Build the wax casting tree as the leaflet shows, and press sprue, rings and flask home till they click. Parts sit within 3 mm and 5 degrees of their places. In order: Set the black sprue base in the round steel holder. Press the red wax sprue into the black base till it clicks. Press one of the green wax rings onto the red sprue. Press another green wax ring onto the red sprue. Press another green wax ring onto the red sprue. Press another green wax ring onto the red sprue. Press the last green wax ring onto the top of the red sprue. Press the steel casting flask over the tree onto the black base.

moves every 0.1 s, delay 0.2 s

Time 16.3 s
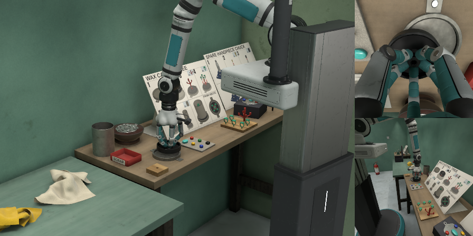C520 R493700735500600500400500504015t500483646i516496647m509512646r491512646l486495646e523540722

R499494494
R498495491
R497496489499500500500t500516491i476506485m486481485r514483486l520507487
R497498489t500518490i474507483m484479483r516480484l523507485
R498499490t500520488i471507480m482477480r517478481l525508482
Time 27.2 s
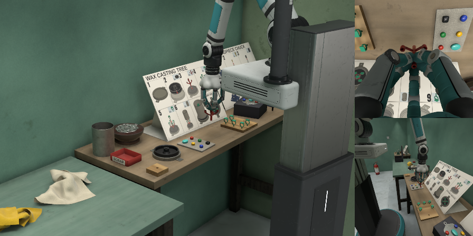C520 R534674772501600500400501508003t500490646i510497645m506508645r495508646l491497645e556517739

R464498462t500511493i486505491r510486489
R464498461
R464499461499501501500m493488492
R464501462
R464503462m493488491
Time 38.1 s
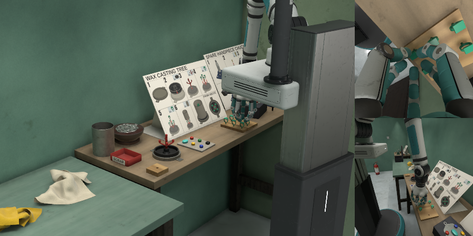C520 R575696796495600494565508576026t500479646i520493646m512517646r488517646l480494647e584538766

R500502499t500504500
Rt500505500i495502500m497496500r503496500l505502500
Rt500504500i495501500m498496500r503496500l505502500
Rt500504500i495501500m498496500r503496500l505502500
R501499499t500501500i499500500m497496500r500499500l501500499
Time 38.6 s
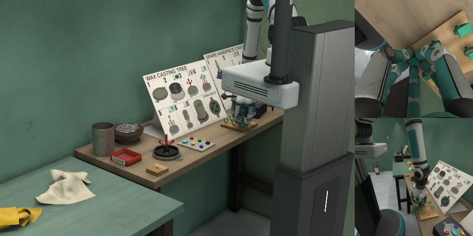C520 R575698796495600494565508576017t500484646i516495647m510514646r490513647l485495647e584540767

Rt500511494i484505490m491487491r509487491l516505490
Rt500522485i470510476m482476477r518475477l531509476
Rt500529477i461513463m478469464r523468464l539512463
Ri462511465m480470468r521470467l538511464
R500498499i463510467m482471470r520471469l538510465
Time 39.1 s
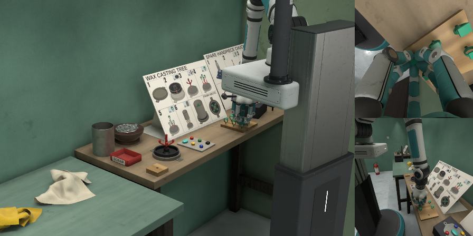C520 R575698796495600494565508576009t500486646i513496646m506510645r494510646l488497646e584540767

R500493499r519471470
R499487499i463509467
R493477495500498500500
R486470488500495500500
R475469479500492500500
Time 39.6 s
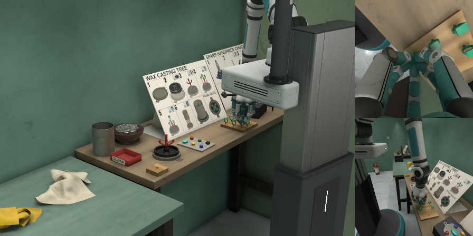C520 R575695796495600494565508576007t500487646i513497645m505509644r494509645l488497646e583535764

R465473472500488500500
R460479470500483500500
R459483469500480500500i462508466m483471471r518471470l538509465
R458486468499477500500
R458487468499476500500
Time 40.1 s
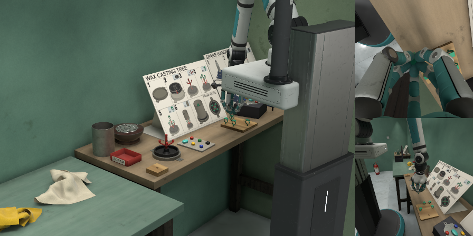C520 R560681784496600494549507587007t500487646i513497645m505509644r494509645l488497646e574523754

R458489468500476501500
R458491467500476501500m484471472r517471472
R458492467499475501500
R458492468499475501500
R458493468499476500500
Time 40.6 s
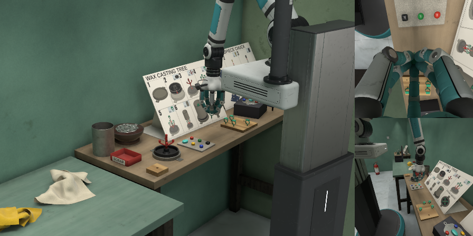C520 R536675766500600493506507600007t500486646i513497645m505509644r494509644l488497646e558518741

R457494468500476500500
R457495467500476501500
R458496467499476501500t500529477i462508466m484472473l539509464
R459498468499476500500
R458500468499477501500m485472473r516471473
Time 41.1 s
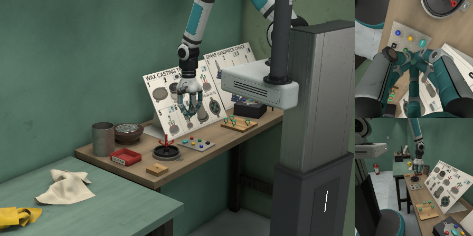C520 R512672748504600494460507591007t500486646i513497646m505509644r494509644l488497646e545517726

R460503469499481501500
R464507472499485500500
R472511478500489501500
R482515485500492501500
R491513493t500530476i461507465m485472474r515472474l539508463
